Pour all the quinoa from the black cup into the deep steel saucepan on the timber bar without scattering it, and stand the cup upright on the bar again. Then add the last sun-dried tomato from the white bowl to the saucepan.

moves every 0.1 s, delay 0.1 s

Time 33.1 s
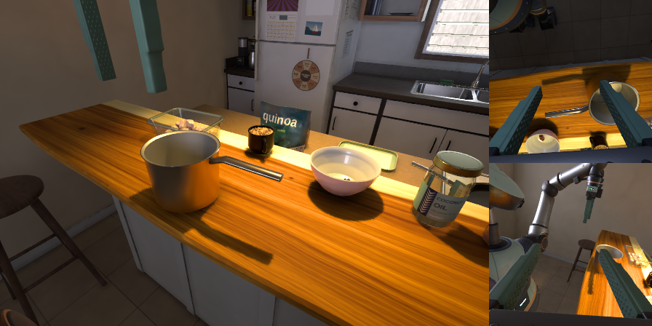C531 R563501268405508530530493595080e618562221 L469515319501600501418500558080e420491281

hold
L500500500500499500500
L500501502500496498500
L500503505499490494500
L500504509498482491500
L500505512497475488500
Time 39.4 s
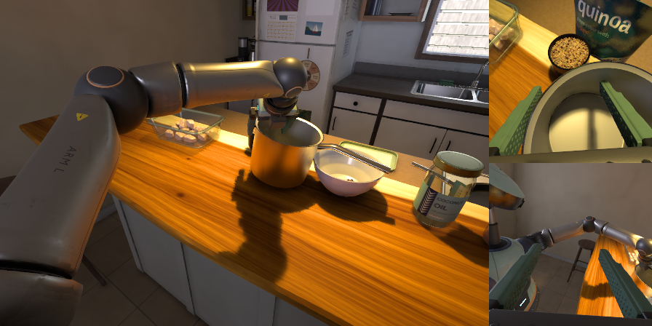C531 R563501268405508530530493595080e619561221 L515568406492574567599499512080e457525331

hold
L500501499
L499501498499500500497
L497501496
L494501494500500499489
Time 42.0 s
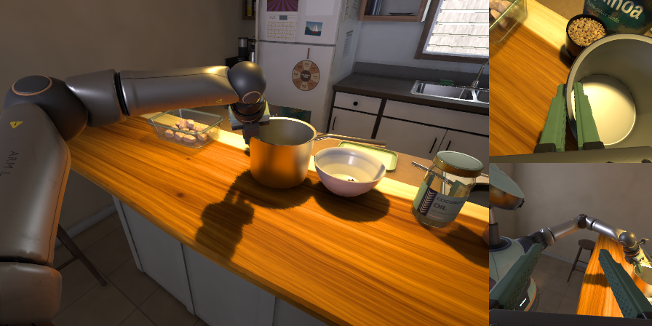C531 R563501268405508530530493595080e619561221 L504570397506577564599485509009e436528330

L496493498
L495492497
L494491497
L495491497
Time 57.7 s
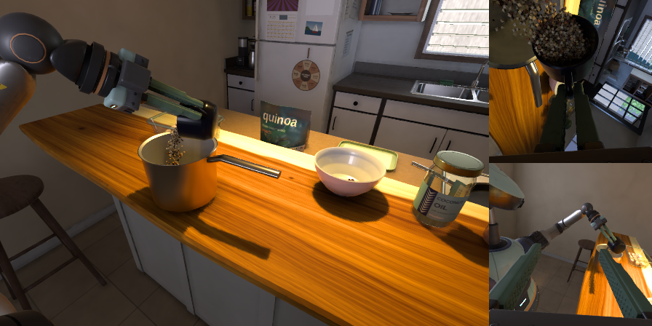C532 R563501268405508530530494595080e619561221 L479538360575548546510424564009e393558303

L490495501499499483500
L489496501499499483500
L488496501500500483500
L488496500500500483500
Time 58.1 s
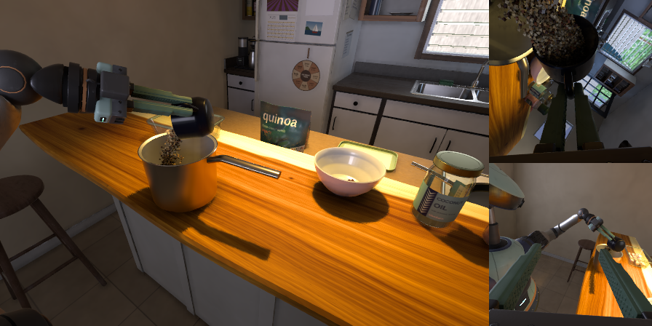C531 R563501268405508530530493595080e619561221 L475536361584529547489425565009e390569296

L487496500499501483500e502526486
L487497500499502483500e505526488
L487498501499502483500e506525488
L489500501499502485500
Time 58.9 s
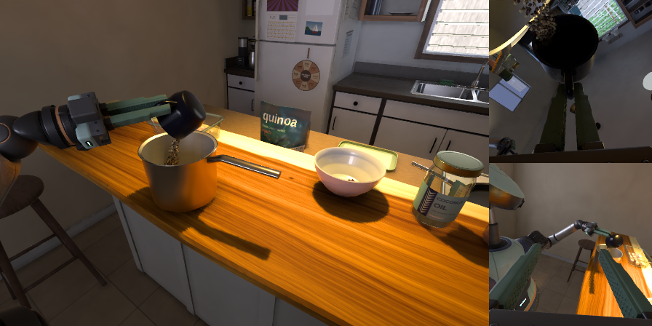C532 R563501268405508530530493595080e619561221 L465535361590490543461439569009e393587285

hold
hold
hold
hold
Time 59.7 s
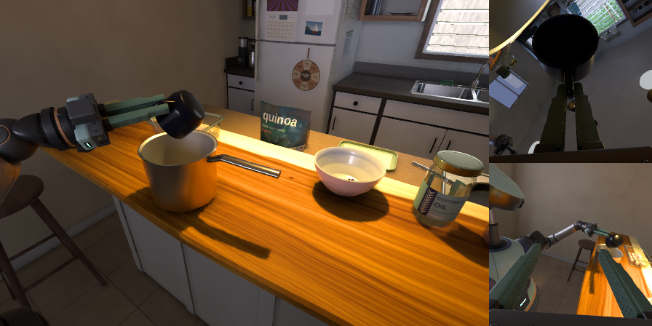C531 R563501268405508530530493595080e619561221 L465535362590489542460440569009e392587284

hold
L501500500501500501500
L503500499501500503500
L506499499502499507500
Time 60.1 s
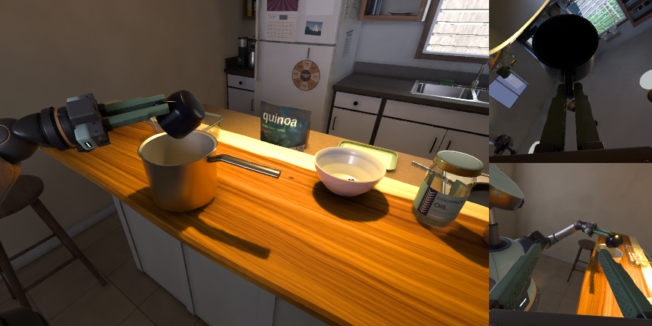C531 R563501268405508530530493595080e619561221 L465535362590489542460439569009e392586284

L508499499502498511500
L511500499501498514500
L513501499502498516500
L514501500502499518500
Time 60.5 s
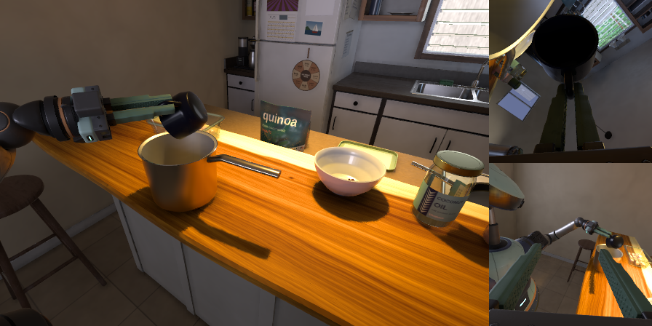C531 R563501268405508530530493595080e619561221 L468535361590503544469433567009e390580287

L515501501502499519500
L515501505503500518500
L515502508504501518500
L516502513504502518500
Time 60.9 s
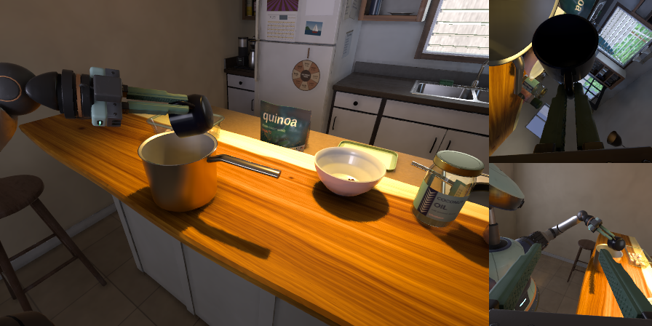C531 R563501268405508530530493595080e619561221 L475535362585526546488425565009e389567294

L517501516505503518500
L518501519506503518500
L518501522506503518500
L519503523506503518500
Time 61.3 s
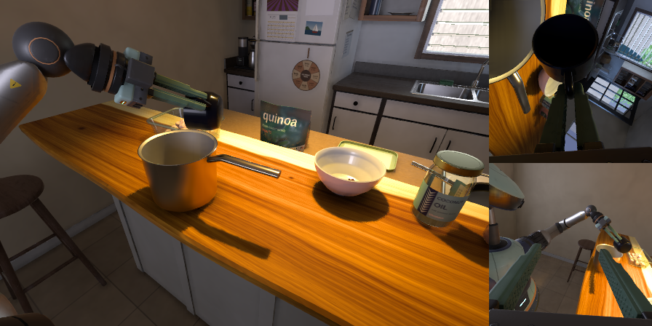C531 R563501268405508530530493595080e619561221 L482536369577546545512420559009e394554306

L519504523506504517500
L519505523506504518500e525469520
L519505524506503518500
L518506524506503517500
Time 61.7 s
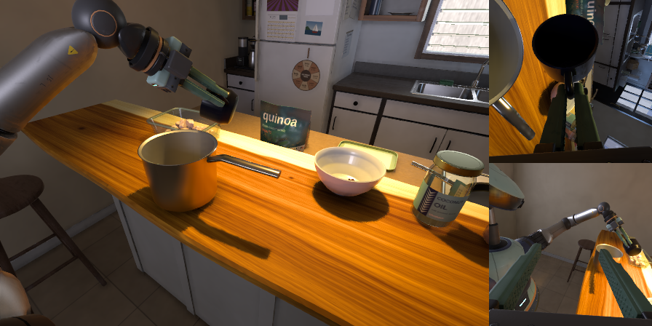C531 R563501268405508530530493595080e619561221 L490538379565562545538423552009e405541316

L519509524506504518500
L518510524506504518500
L518511523506503518500
L517513522506503518500
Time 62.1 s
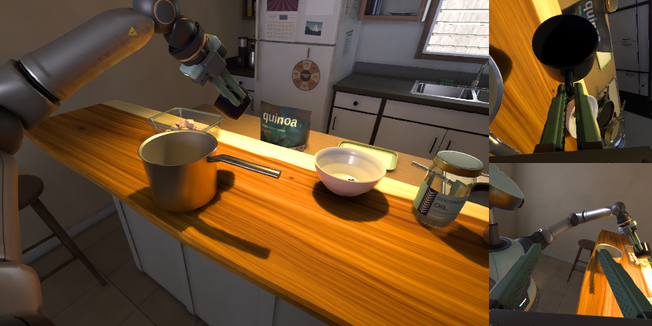C532 R563501268405508530530493595080e619561221 L498542390548573548560433543009e419530323

L516514522507504518500
L515516521507504518500
L515518520506503517500
L514520519506503517500
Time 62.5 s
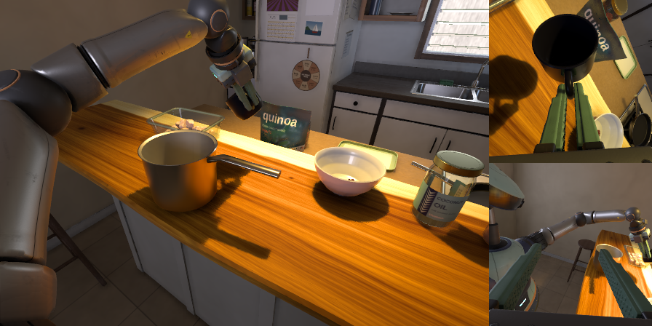C531 R563501268405508530530494595080e619561221 L505548400530580552579449534009e434525328

L512521518506504518500
L510524516506504518500
L510526514506504518500
L508529513506504518500
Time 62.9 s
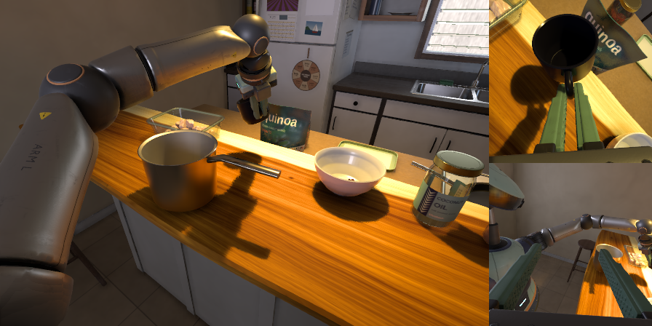C531 R563501268405508530530494595080e619561221 L511558408511581558592469526009e449524331

L507531511505503516500e527506502
L505534509505503514500
L503534506504503512500
L502533504503502508500
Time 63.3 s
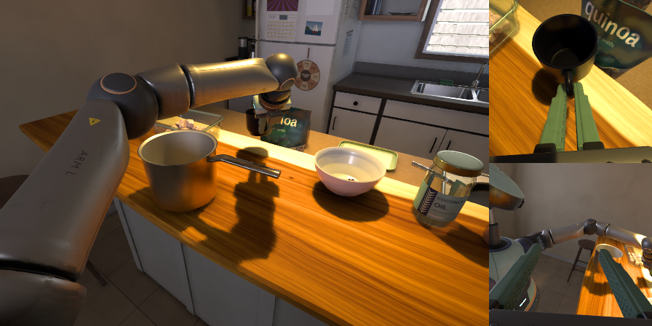C531 R563501268405508530530493595080e619561221 L514571413494577564598492520009e461528332

L502528502502501504500
L501519501501500502500
L500512500
L500507500
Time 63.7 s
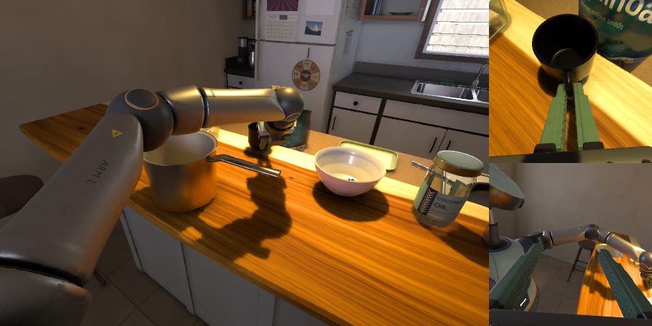C532 R563501268405508530530494595080e619561221 L515584414488574566598499518009e464533333

L500503500
hold
hold
L500501500499500500521
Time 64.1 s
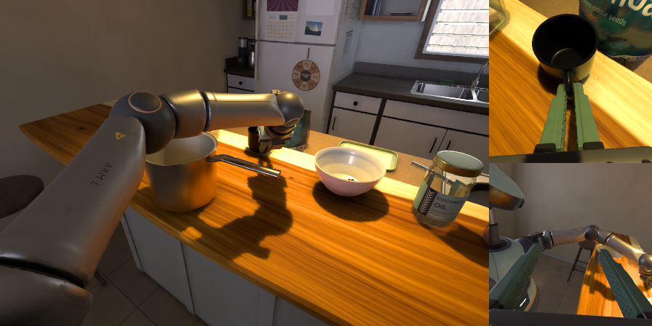C531 R563501268405508530530493595080e619561221 L515585414488574566598500518009e465534334

hold
hold
hold
hold
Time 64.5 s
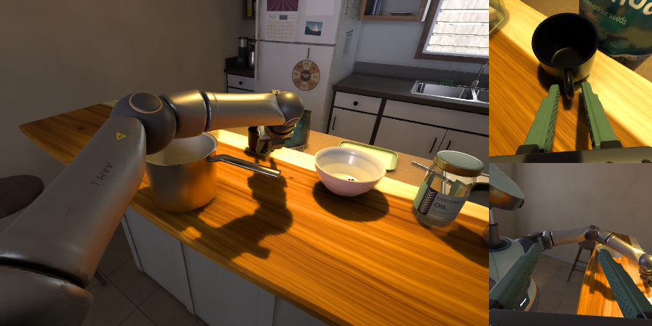C531 R563501268405508530530493595080e619561221 L515586414488575565598500518030e465534334

hold
L500499499
L500496496
L502491492500501500500
L505485487500502500500
L509480480500503500500
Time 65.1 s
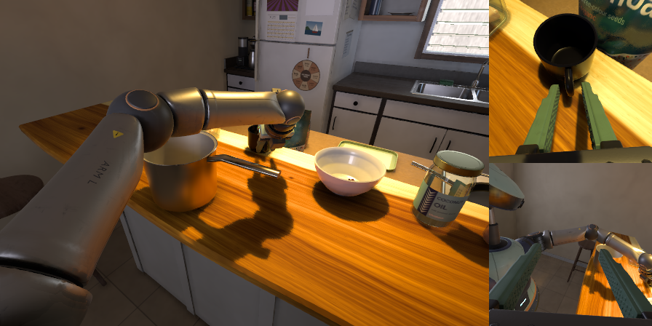C531 R563501268405508530530493595080e619561221 L515584413488575566598500518030e464532333

L513475474499506500500
L519473470499510500506
L523474468499513501500
L527477468498516501508
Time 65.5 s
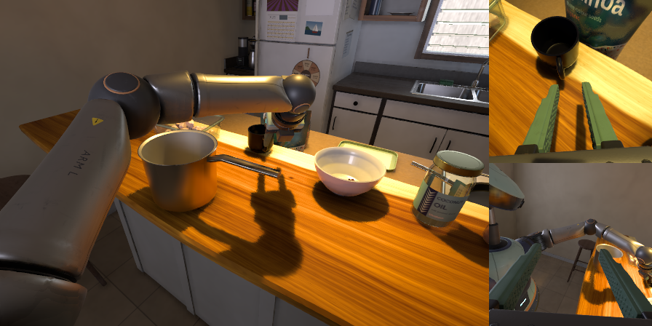C531 R563501268405508530530493595080e619561221 L521574402495575566600500508035e460526332

L530481467497518500500e498486494
L532486467497518500507
L534490466498518500500
L536495466498518500504
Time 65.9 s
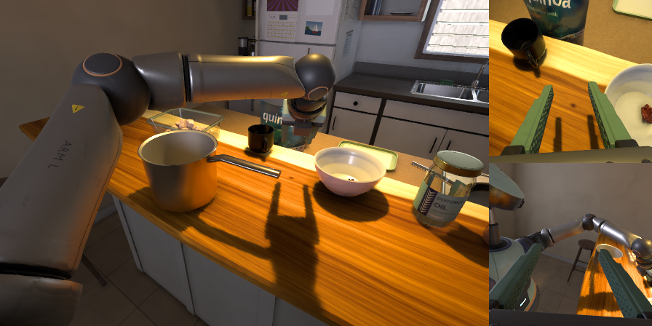C531 R563501268405508530530493595080e619561221 L534565388510577563599501483050e460520329

L537499467498517500500
L533503470498514500500
L528504474499511500500
L521504480499507500500
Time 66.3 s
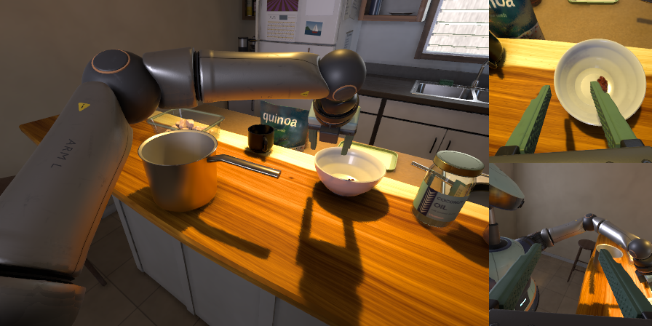C531 R563501268405508530530493595080e619561221 L549564374525578557591500459054e464520329

L514504487499504500500
L508503493
L503501497500501500500
hold
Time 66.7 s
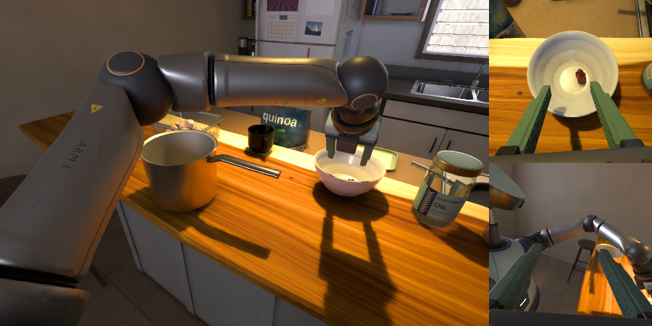C531 R563501268405508530530493595080e619561221 L556566367529579554588500453054e468520328

hold
hold
hold
L503503502499499499497
L506508504499497498489
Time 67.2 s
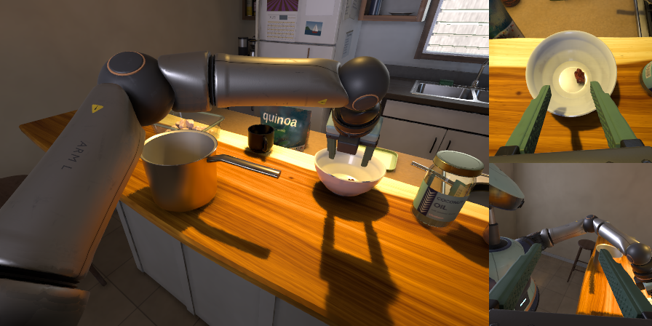C531 R563501268405508530530493595080e619561221 L556566367529579554588500452054e468520328

L510514506498495497500
L513519508498493496493
L514523509497492495500
L513525510497492495500e515510500
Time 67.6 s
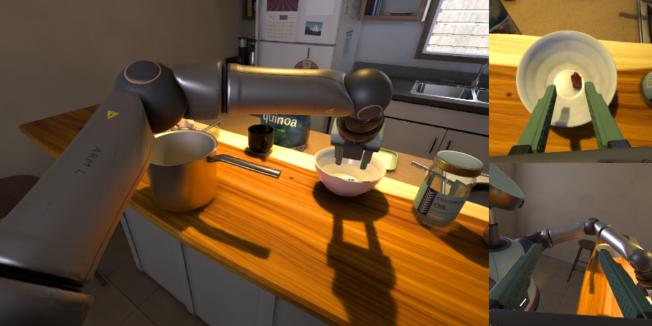C531 R563501268405508530530493595080e619561221 L560571370529579554591495459036e472523329

L510525509498493496500e513510500
L508522507499495497500
L505519506
L504515505500499499497
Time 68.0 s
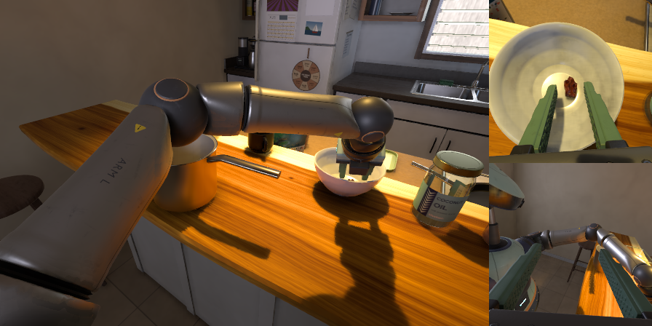C531 R563501268405508530530493595080e619561221 L565582374528579554594488468036e478529329

L503510503500500500497
L501506502
L500504501
hold
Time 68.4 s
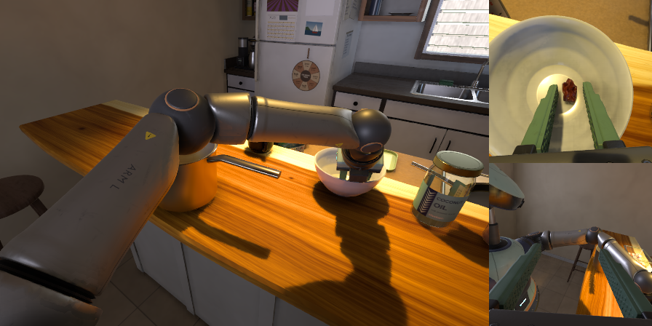C531 R563501268405508530530493595080e619561221 L566586375528579554594488469033e480531329

hold
L500503501500500500479
hold
hold
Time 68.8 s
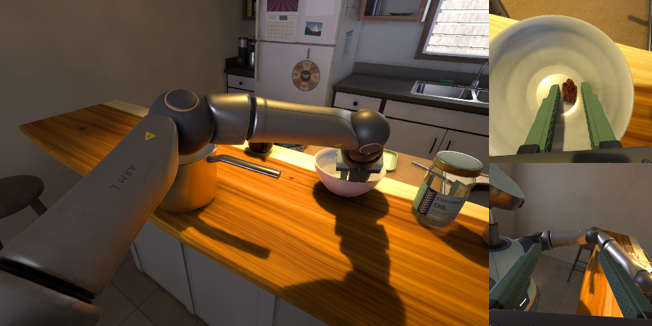C531 R563501268405508530530493595080e619561221 L566587375528579554594487469024e480532329

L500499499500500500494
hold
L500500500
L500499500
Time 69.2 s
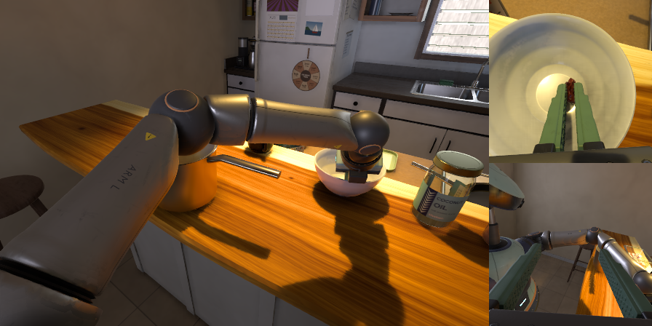C531 R563501268405508530530493595080e619561221 L566587375528579554594487469010e480532329

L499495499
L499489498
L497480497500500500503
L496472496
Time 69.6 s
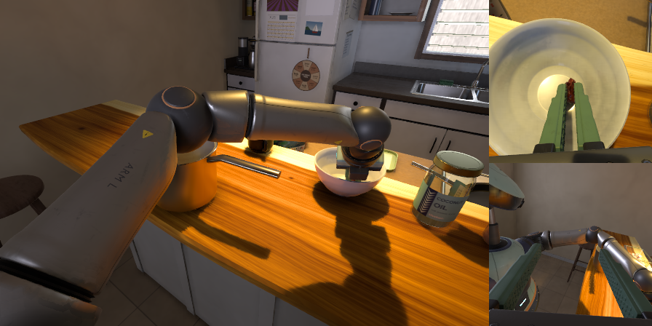C531 R563501268405508530530493595080e619561221 L566584375529579554594487469010e479531329

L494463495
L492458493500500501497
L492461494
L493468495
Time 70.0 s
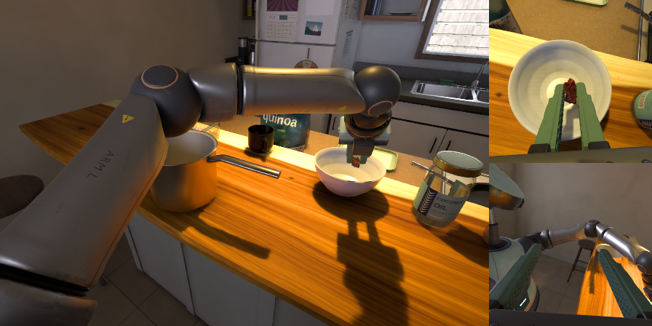C531 R563501268405508530530493595080e619561221 L563567372528579554594488469016e476524328

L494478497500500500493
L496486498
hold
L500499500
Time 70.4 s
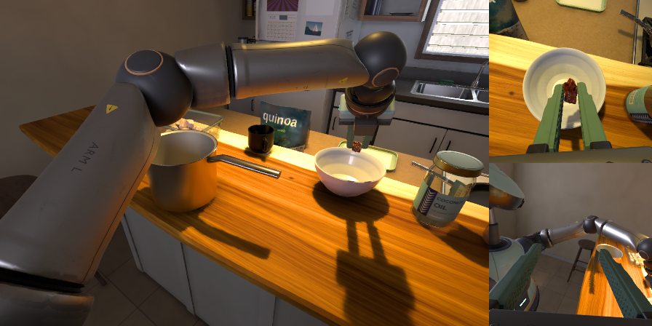C531 R563501268405508530530493595080e619561221 L560559370528579554594488469018e474520326

hold
hold
L500500500
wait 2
L495498500
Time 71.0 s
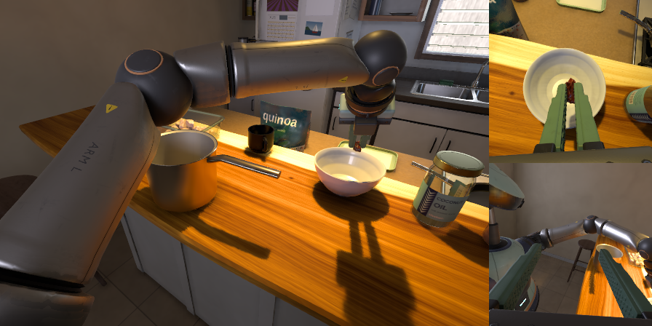C531 R563501268405508530530493595080e619561221 L560559371528579554594488469009e474519326

L493497500500500500503
hold
L499499500
L500500500500500500497
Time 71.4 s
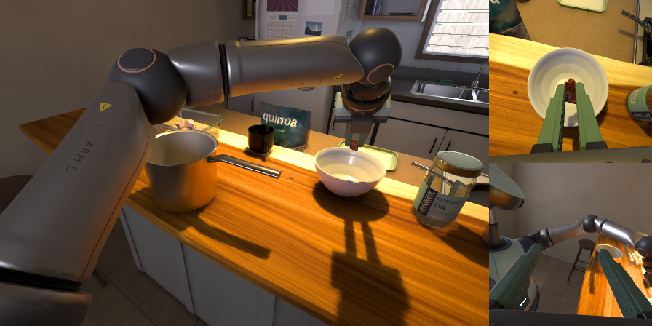C531 R563501268405508530530493595080e619561221 L559558370528579554594488469013e472519326

hold
hold
L496498500
L491496500
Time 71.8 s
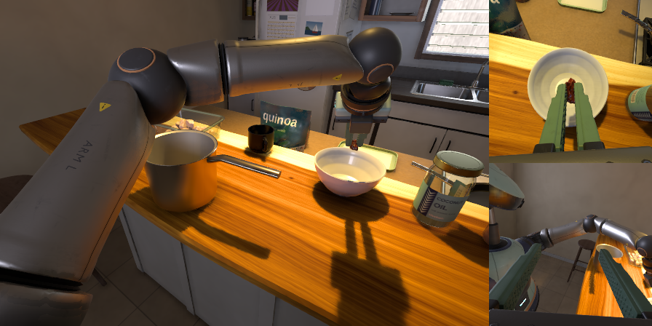C531 R563501268405508530530493595080e619561221 L558558370528579554594488469010e472519326

L482493501499501501500
L473490502498501502500
L463487502498501502503
L455485502497502502500
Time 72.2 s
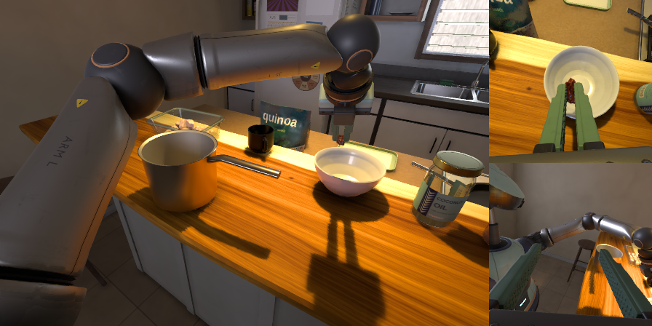C531 R563501268405508530530493595080e619561221 L549554371527581553594489468010e465518327

L450486502497502503500
L447487503497502504497
L446489502496503504500
L445490502495503504500
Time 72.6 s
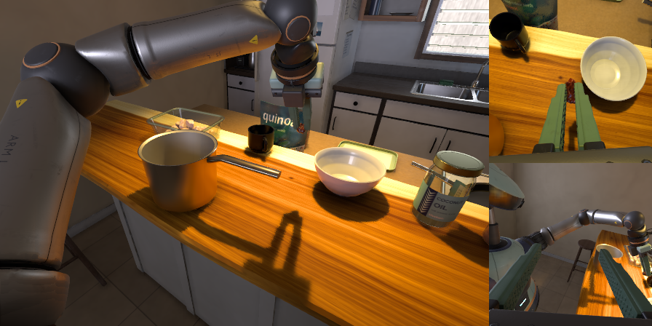C531 R563501268405508530530493595080e619561221 L527549372526584548593491465010e447518328

L445492503495503504500
L445494503496503505500e465506492
L446497502496502505500
L445499502495502505500
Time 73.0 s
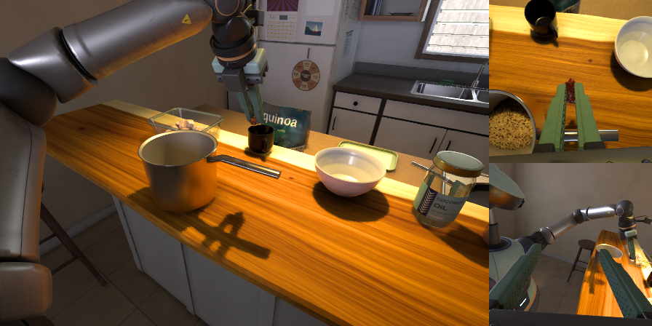C531 R563501268405508530530494595080e619561221 L503546373523588541592494461010e430521325

L445503502494503505500
L446506502495504505500
L451513502495503505500
L458520501495503505500
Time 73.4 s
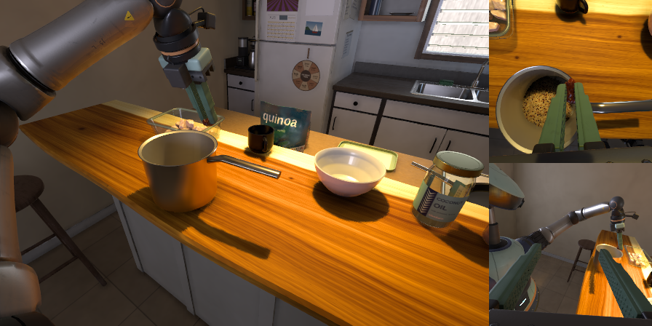C531 R563501268405508530530493595080e619561221 L479548373519592533590497457010e417528322

L467529501496502504500
L477534501498501503500
L487537500499501502500
L494538500
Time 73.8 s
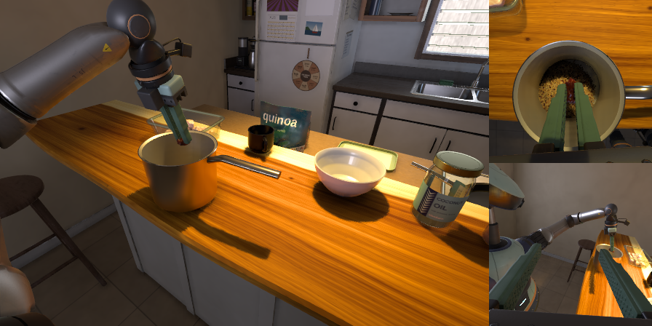C531 R563501268405508530530493595080e619561221 L467561374515595528589500454010e409537319

L498536500
L500532500
L500526500
L500520499
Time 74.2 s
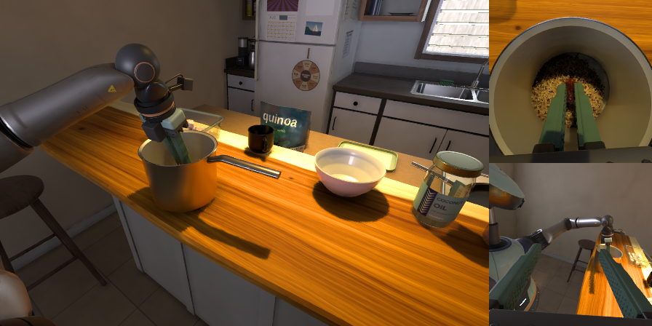C531 R563501268405508530530493595080e619561221 L466576374515595528589500454010e404544317

L500514500
L500508500499500500522
L500503500
L500501500500500500500
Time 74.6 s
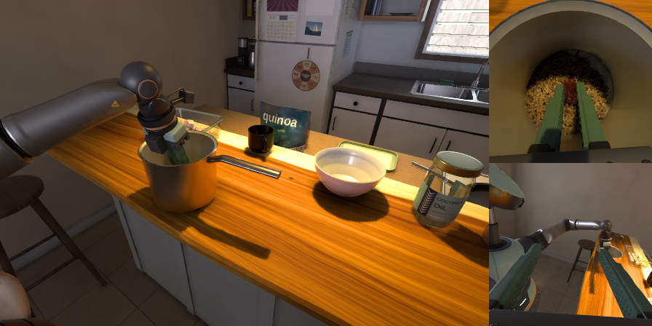C531 R563501268405508530530493595080e619561221 L466581374514595527589500454020e403546316

hold
hold
hold
hold
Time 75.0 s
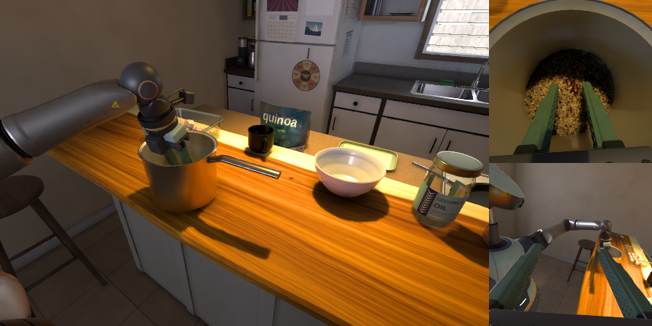C531 R563501268405508530530493595080e619561221 L466582374514595527589500454032e403546316

hold
hold
L501495500
L501490500500500500503
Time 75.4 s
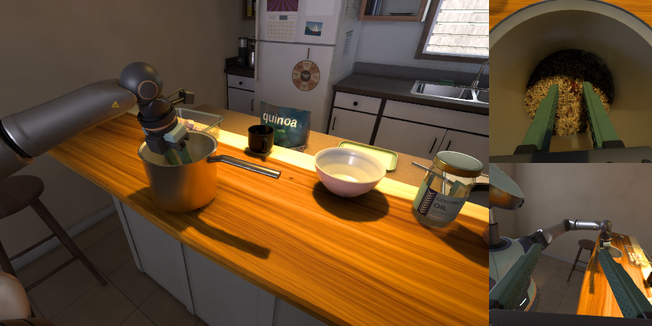C531 R563501268405508530530493595080e619561221 L466581374514595527589500454032e403546316

L501481500
L500474500501500500506e504490502
L500464500503500499500e504487501
L500457499504500498506e504485500
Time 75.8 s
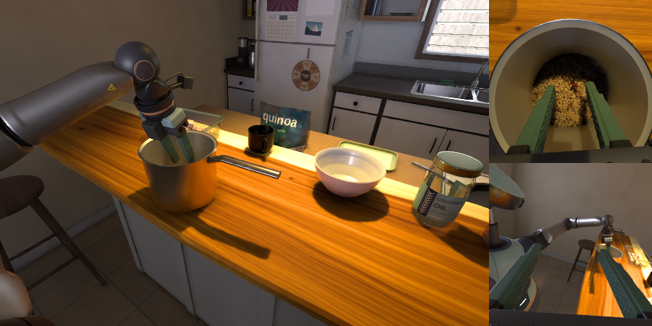C531 R563501268405508530530493595080e619561221 L466572374515595528589500454041e405543317

L501453496506500497500e502489499
L501451493508500496507e500492498
L500454490510500495500e497495496
L500459488511500494504e495496494
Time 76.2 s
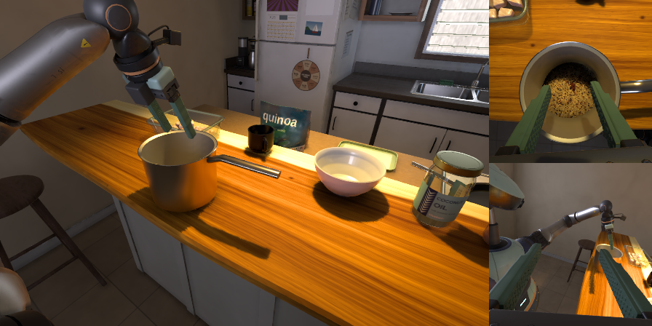C531 R563501268405508530530494595080e619561221 L466551371520590538589500454054e405538316

L500468487510500495500
L500476488508500496500
L500484490506500497500
L500491493504500498500
